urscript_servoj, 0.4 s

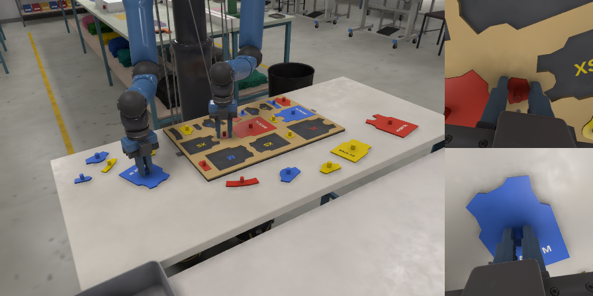R joints 13 11 91 0 -102 -33, 495 -314 20, 0 0 -100, 33 -94 0, 13. L joints -38 4 101 0 -105 19, 379 -20 25, 0 0 -100, -32 -95 0, 30. Torso joints 746. Base. Camera 1391 -328 630, -81 24 -53, 31 95 -4
servoj([0.2321, 0.1999, 1.5880, -0.0018, -1.7869, -0.5674]) # right
rq_move(220) # right
servoj([-0.6662, 0.0778, 1.7571, 0.0023, -1.8365, 0.3388]) # left
rq_move(175) # left
set_torso([0.746])
set_base([0.000, 0.000, 0.0000])

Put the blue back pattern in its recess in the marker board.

servoj([0.2296, 0.2078, 1.6509, -0.0020, -1.8579, -0.5652]) # right
rq_move(255) # right
servoj([-0.6644, 0.0845, 1.8089, 0.0026, -1.8947, 0.3374]) # left
set_base([0.000, 0.000, 0.0004])
